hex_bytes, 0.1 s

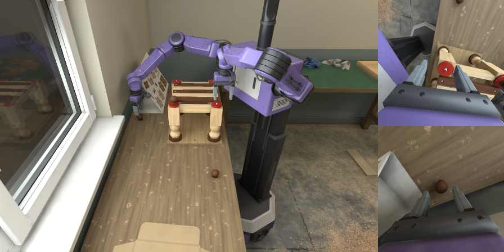R -315 830 1281, 0 100 0, -28 0 -96, 56. L 165 596 1044, 0 100 -1, -100 0 -3, 66. Base. Camera 897, 0 60 80, 100 0 0

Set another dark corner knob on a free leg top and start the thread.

7FB80988A8008008006748008008008008008004AF800800800
